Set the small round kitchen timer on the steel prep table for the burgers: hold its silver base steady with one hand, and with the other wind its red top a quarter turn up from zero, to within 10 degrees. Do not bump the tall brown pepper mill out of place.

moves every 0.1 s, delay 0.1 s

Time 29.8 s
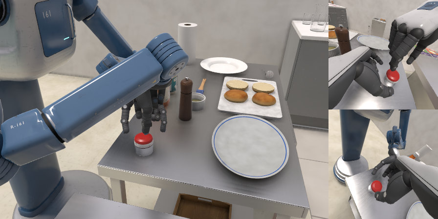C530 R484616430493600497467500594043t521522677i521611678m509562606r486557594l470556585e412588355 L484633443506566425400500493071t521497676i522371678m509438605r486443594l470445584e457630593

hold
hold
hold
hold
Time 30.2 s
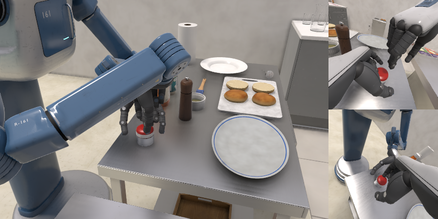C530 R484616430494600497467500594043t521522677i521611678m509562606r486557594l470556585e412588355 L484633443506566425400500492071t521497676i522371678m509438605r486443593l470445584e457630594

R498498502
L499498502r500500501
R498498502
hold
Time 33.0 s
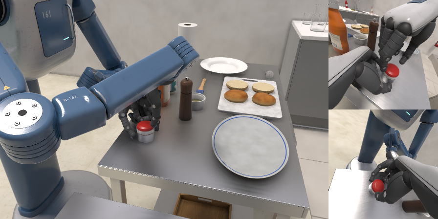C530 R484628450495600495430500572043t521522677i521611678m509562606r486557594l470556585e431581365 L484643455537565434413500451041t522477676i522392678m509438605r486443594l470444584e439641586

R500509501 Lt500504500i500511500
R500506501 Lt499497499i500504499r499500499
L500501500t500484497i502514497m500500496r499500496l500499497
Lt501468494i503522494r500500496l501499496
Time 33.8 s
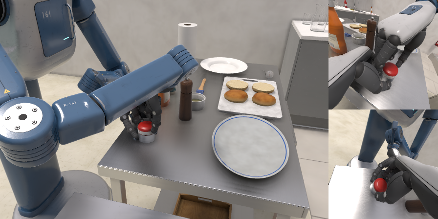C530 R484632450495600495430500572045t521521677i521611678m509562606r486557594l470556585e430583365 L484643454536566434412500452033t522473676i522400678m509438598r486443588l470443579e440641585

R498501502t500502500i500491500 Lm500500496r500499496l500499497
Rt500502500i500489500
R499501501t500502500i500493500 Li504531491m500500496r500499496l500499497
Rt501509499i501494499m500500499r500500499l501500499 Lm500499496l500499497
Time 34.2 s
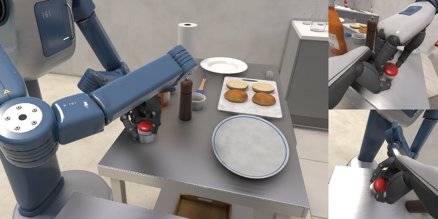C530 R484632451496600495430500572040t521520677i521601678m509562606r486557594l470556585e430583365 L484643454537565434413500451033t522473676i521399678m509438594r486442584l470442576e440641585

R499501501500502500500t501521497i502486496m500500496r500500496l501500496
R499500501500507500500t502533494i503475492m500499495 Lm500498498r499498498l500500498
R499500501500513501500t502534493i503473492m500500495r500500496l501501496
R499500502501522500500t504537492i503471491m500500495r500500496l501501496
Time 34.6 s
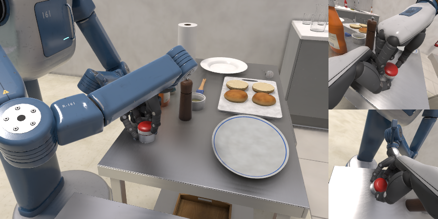C530 R484633451495600495435501576036t519522676i522598677m509561601r486557590l470556581e428583363 L484643454537565434413500452034t522473676i521399678m509436590r486441580l469441573e440641585

R499500501501531500500m500500496r500500496e473502481 Lr500498499
R499500501501538500500t506536493m500500496r499501496l500501497
R499500501501541500500m500500496r499501496l500501497
R499500500501543499500m500500496r500501496l500501497
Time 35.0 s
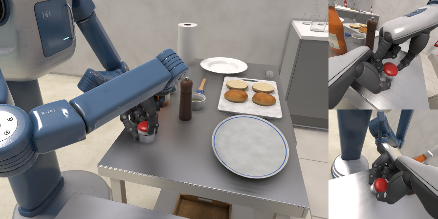C530 R485633451493600497477502597036t518523676i521598677m509562596r486557585l470557577e416584355 L484643454537565434412500452034t522473676i521399678m509436589r486439579l469441572e440641586

R498500500502544499500t508536493i505471492m500500496r500501496l500501497
R498500500502542499500
R497500500501540499500m500501497r499502498l500501498 L500501501
R497501500501538498500
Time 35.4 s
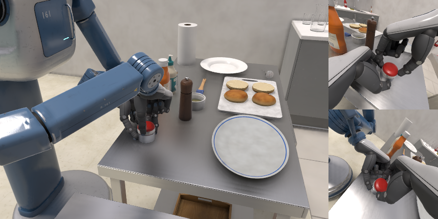C530 R485632451492600502537501593035t517524676i522599678m509562591r486558581l469559574e401583347 L484643454536565433412500452034t521473676i521399678m509436589r486439579l469441572e440641586

R497501501501535498500t510534493m500502498r499502499
R497501501501528499500
R497501502500520500500
R497501502500511500500
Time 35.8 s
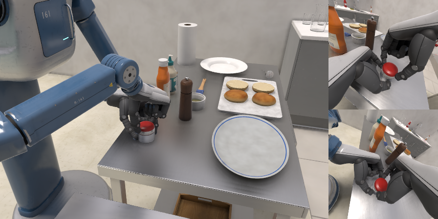C530 R485632450495600506574500567036t517525676i522600678m509564589r485560580l469559573e393585345 L484643454536565433412500452034t521473676i521400678m509436589r486439579l469441572e440641586

hold
hold
R497501502499507500500t511533493r500501499
R497501502499512500500
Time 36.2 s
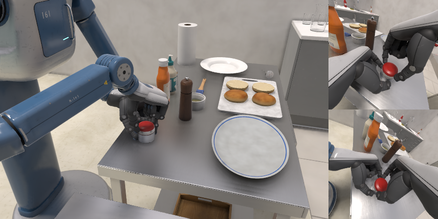C530 R485632450496600506579500562036t518525676i522600678m509564589r485560580l469559573e392586345 L484643454536565433412500452034t521473676i521400678m509436589r486439579l469441572e440641586

R497501502500509500500
hold
hold
Rt508525496i502477494 L500502502t502475495i503523494
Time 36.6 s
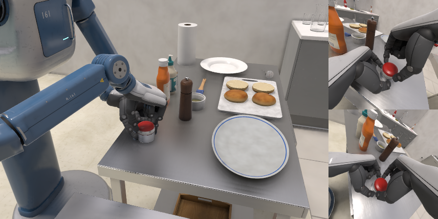C530 R485632450497600506585499553036t519525676i522600678m509564589r486561580l469559572e392587346 L484643454536565433412500452034t521473676i521400678m509436589r486439579l469441572e440641586

R496500503t503508499i501492498 Lt501491499i501508499
R496499503t500499500i501500500 Lt500501500i500499500
R497499502i501500500 L499501503
R498498502t500498500 Lt499500500i500499500
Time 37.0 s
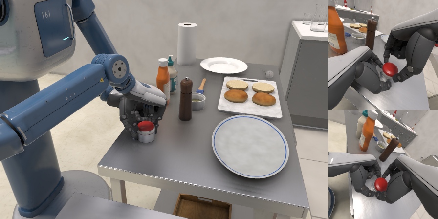C530 R485632450497600506585500553038t519525676i522603678m509564589r486561579l469559572e392587346 L484643454537565434412500452037t522475677i521399678m509436589r486439579l469441572e439642586

R499497501t500498500i500499500 L499501503t499500500i500499500
R499494501t500497500i500501500 Lt499501500i500496500
R500490501t500495500i500508500m500499505r500499502l501498503e505493498 L498500503t498505499i499490500m500501505r500502503l501502503
R500481501t501497500i500509500m500499508r500499505l501497504 L498495504t498509499i499485500m500501508r500504505l500502504
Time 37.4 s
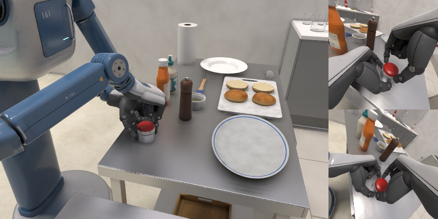C530 R485631450497600506585500553041t519522676i522604678m509564589r486561580l469559573e392586345 L484643455537565434413500451039t522477677i522397678m509436590r486439579l469441572e439642586

R500471501t502500500i500506500m500499508r500496507l501497508 L497489505t498513500i499481500m500500508r500503510l501502508e505498498
R500460501i500501500m500500509r500498508l500499505 L496478507t500508500i500489500m500500508l501501507e508497497
R499454501t501502500m500500508r500500505 L495470509t501502500i501497500m500501507r500501506l501501503e508497495
R499451501i499499500m500499506r500500506l501500502 L495463509t501498500i501502500m500502506r500500503l500500502e508497491
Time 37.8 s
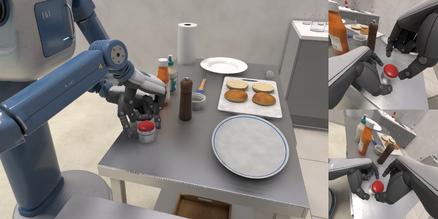C530 R485618450497600506585499553045t521521676i522612678m509562600r486557588l469556580e397580344 L483637457537565434413500451060t520488676i521378678m509437600r486442590l469444581e441641586

R499451502m500499503r500500503l501500502 L496460508i500503500r500500503l500500502e509497487
R500457502m500500502r500500503l501500502 L496464506m500500502r500500503e510497485
R500465502r500500502l500500503 L497470505l501500502
R500474501 L498478504l501500502e501501489
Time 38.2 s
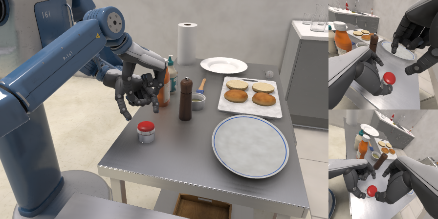C530 R485599450497600506585499553043t521522676i521611678m509562605r486558593l470556582e403573343 L481622460536566434413500451055t521486676i521381678m509438605r486443593l469444583e445640581

R500482501 L498486503e495503492
L498493502e494503496
R499497501
R499499501
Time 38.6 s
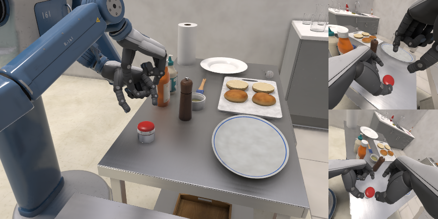C530 R485593450497600506585499553044t521522676i521611678m509562606r486557594l469556584e404571343 L481617461536566434413500451056t521486676i521381678m509438606r486443594l470444584e443641578

Ll500501500
hold
hold
R499506502500499500500 L498504502t500503500i500497500
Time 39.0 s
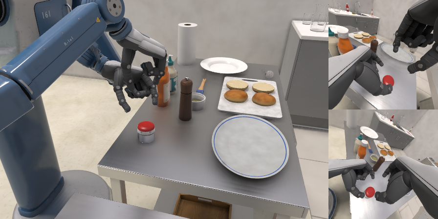C530 R485593450497600506585500553044t521522676i521611678m509562606r486557594l469556584e404571343 L481617460537565434413500451056t521487676i521381678m509438606r486443594l470445584e443641578

R500514502500498500500 L497509503t500506500i500494500
R500525502500497500500 L497517504t500509500i500491500
R500533502500495500500 L496521505i500493500e493501517
R499537502500495500500 L496523505e494500517
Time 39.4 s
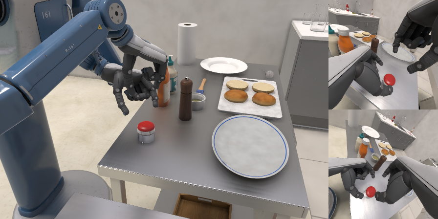C530 R485601451496600506583500556044t521522676i521611678m509562606r486557594l469556584e402575344 L480623461537566434413500451066t521494676i521374678m509438606r486443594l470445584e440642583

R499534501500496500500 L496522505e493500516
R500526501500497499500 L496518504e494500512
R500517502500497499500 L497511503
R499508502 L498505502
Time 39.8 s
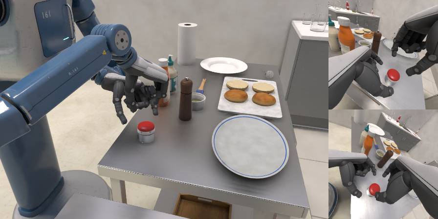C530 R485614451496600506579500561044t521522676i521611678m509562606r486557594l469556584e398580344 L479631463537565434413500451069t521496676i521371678m509438606r486443594l470445584e437642589

hold
hold
hold
R500504500 L503507497t500494500i500505500
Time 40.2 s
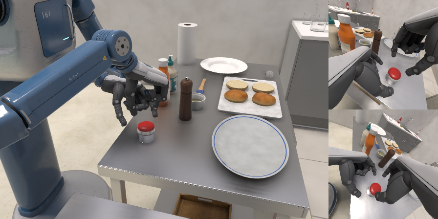C530 R485615451496600506578500562044t521522676i521611678m509562606r486557594l469556584e398580344 L479632463537565434413500451069t521496676i521371678m509438606r486443594l470445584e437642589

R500510500 L507515492t500491500i500508500
R500517499 L509519489t500488500i500511500e502500497
R500521499 L509518488t500489500i500511500e503499495
R500523499 L507515489t500489500i500511500e503500494
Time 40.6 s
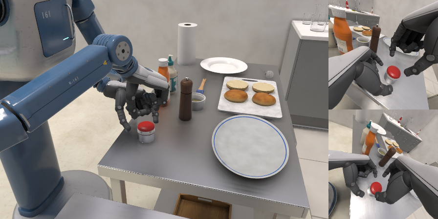C530 R486621450496600506578500562044t521522676i521611678m509562606r486557594l469556584e395582344 L482639459537565434413500451054t521485676i521381678m509438606r486443594l470445584e437642588

R499522500 L506511491t500490500i500511500e502500493
R499519501 L504506493t500491500i500510500e502500494
R500514501 L502503496t500491500i500511500
R499510501 L500501499t500504500i500511500
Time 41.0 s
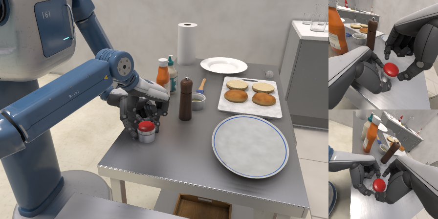C530 R486630449496600506578500562044t521522676i521611678m509562606r486557594l469556584e393585345 L484643454537566434413500451036t521474676i521395678m509438606r486443594l470445584e437642585

R500506501 L500501500t500498500i501504500m500500499r500500499
Lt501484497i502515497m500500496r500499496l500499497
Lt502469493i503523493m500501495r500500496l501499496
Lt501467492i503526492m500500495r500500496
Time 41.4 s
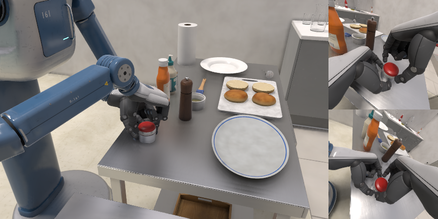C530 R486633449496600506578500562044t521522676i521611678m509562606r486557594l469556584e392586345 L485643454537566434413500451032t522472676i522400678m509438603r486443591l470444582e437642585

Lt502466492i504530492m500500495r500500496l501499496
Rt500502500i500497500 Lm500500496r500500496
R499500502t500506500i500494500 Lm500500496r500499496l500499497
R500501502t500509500i500491500 Li503531491m500500496r499499496l500499497
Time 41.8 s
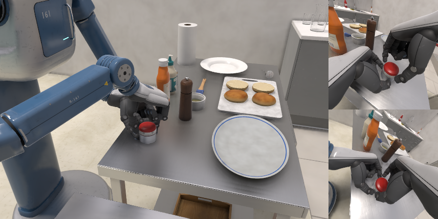C530 R486633449496600506578500562042t521523676i521609678m509562606r486557594l469556584e392586345 L485643454536566434413500452030t522470676i522400678m509438597r486443587l470443578e437642585

Rt500511500i500490500 Lm500500496r499499496l500499497
R500500502t500499500i500498500 Lm500500496r499499496l500499497
Rt501511498i502488497m500500498r500500498l501500499
R499501501500499500500t502524495i503476494m500499495r500500496l501501496 Lm500499497r500498498l500499498
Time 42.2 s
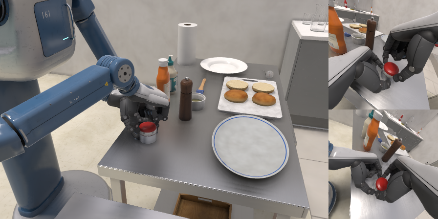C530 R486633450496600506578500562037t521525677i521604679m509562605r486557594l469556584e393586346 L485643454537565434413500451030t522470676i521400678m509438592r486442582l469442574e437642585

R499500501500496500500t503535492i504468491r500500496
R499499501500493500500m500500495r500500496l501501496 Lm500498498r500498498
R500499502500490500500t502534492i504468491m500500495r500500496l501501497
R500499502500488500500r500500496l501501497
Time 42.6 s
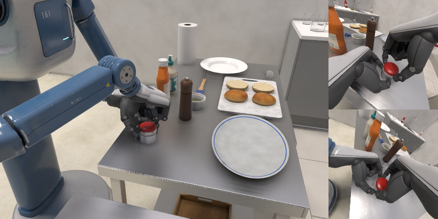C530 R486633449495600505574500568033t522528676i521602678m509562599r486557589l470557580e394585345 L485643454537565434413500451030t522470676i521400678m509436589r486440580l469441572e437642585

R500499502500490500500m500500496r500501496l500501497
R500499502500493500500m500500496r500501496l500501497
hold
Rm500500496r499501496l500501497
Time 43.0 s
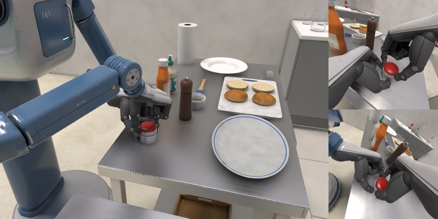C530 R486633450495600504564500576033t523527677i521602678m509562594r486558584l470558576e395584346 L485643454537565434413500451030t522470676i521400678m509436589r486440580l469441572e437642585

hold
Rt501534492m500501497r499501497l500501498
Rt500526495i503476495m500501499r500501499l500500499 Lt501476495i503524494
Rt500509499i501492499m500500501r500500501l500500501 Lt500492499i501508499
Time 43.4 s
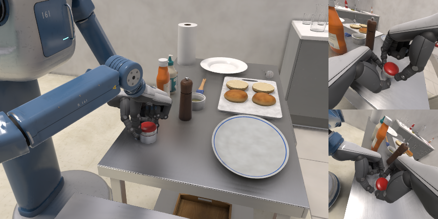C530 R486633450495600504564500576034t522527677i521602678m509562590r486559580l469560573e395584346 L485643454537565434413500451030t522470676i521400678m509436589r486440580l469441572e437642585

R499498501t500499500i500501500 L498501502t500501500i500499500
L498501503
R499497502i500501500 Li500499500
R500496502t500500499i500501500 L499501503t500500499i500499500
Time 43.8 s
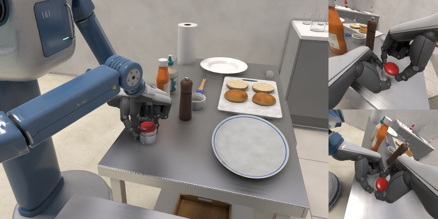C530 R486633450495600504564500577037t523524677i520604678m509562591r486559582l469560574e395584345 L485643454537565434413500451033t522472676i521398678m509436589r486440580l469441572e437642586

R500495501t500498500i500503500 L498501503t500502500i500497500
R499494501t499495500i500507500m500499504r500499503l500499502 Lt499506500i499492500m500501505r500501502l501502503
R499491501i501506500m500500509r500500505l502496505 L498499503t499510500i499487500m500502510r500501505l500501505
R499482501t499499500m500500509r500499505l501498504 L498495504t499514500i499482500m500503511r500504507l501504505
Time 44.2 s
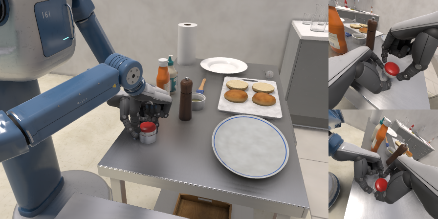C530 R486631450495600504564500577043t522521677i520609678m509561594r486558583l469559575e396584345 L484643455537565434413500451038t522475676i522395678m509437592r486440581l469442574e437642586

R500471501m500501508 L498489505t499514500i499481499m500501510r500502509l501502506
R500461501m500500505r500500503l500500502 L496478507t500506501i500492500m500500506r500500506l500500505e506498496
R499454502500499500500t500501500m500500504r500500503l500500502 L495469509t500500501i500501500m500499504r500499505l500500504e509497494
R499450502r500500503l500500502 L495463509t500497500r500500503e510497490
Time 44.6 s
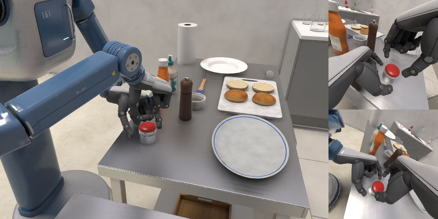C530 R486618450495600504564500577044t521521677i521611678m509562604r486558588l469557579e399578344 L483637457537565434413500451060t521489677i521376678m509439604r486442590l469444581e438642585

R500451501r500500503l500500502 L496460508i500504500l501500502e510497486
R500458501r500500503l500500502 L497463506m500500501r500501502l501500502e510498485
R500465501r500500503l501500502 L497470505e508498486
R500475502l501500502 L497479504e501501489
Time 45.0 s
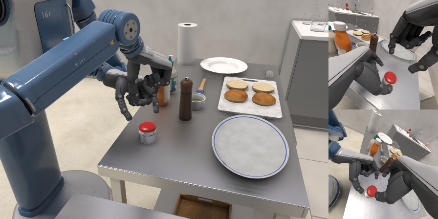C530 R486599450496600504564499577044t522521677i521611678m509562605r486557592l469557582e404571343 L482622460537566434413500451055t521486677i521381678m509438605r486443594l470444584e442641580

R499483502 L498486504e495503492
R499492502l500499501 L498493503e495502496
Le498500499
R499499501l501499501
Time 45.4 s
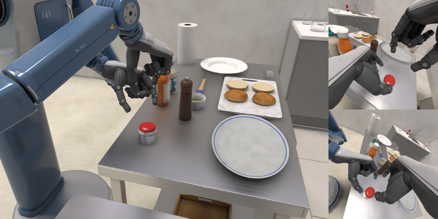C530 R486593450495600504564500577044t522521677i521611678m509562605r486557594l469556584e406569343 L481617461536566434413500451055t521486676i521381678m509438605r486443594l470444584e440642578

hold
L500499501
hold
hold
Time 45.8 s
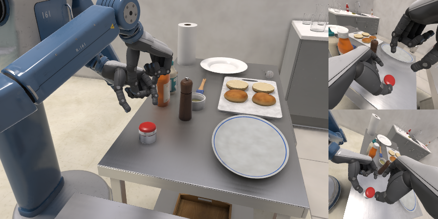C530 R486593450495600505564500577044t522521677i521611678m509562605r486557594l470555585e405569343 L481617461537566434413500451055t521486676i521381678m509438605r486443594l470444584e440642578

hold
hold
hold
hold
